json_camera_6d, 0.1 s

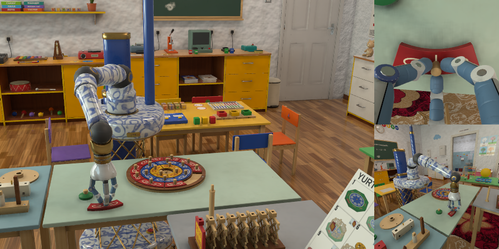R -288 266 1457, -1 95 31, 98 7 -18, 15, tips 0 -15 146, 12 7 147, -14 8 147. Base. Camera 1480, 1 -95 -31
{"arm": {"position": [-0.288, 0.266, 1.457], "rotation": [0.188, -0.303, 0.934, 0.982, 0.066, -0.176], "gripper": 0.015, "thumb": [0.000, -0.015, 0.146], "index": [0.012, 0.007, 0.147], "middle": [-0.014, 0.008, 0.147]}, "base": [0.000, 0.000, 0.000]}

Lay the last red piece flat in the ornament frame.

{"arm": {"position": [-0.289, 0.268, 1.458], "rotation": [0.188, -0.302, 0.935, 0.982, 0.066, -0.177], "gripper": 0.006, "thumb": [0.000, -0.012, 0.147], "index": [0.009, 0.005, 0.146], "middle": [-0.011, 0.006, 0.147]}, "base": [0.000, 0.000, 0.000]}
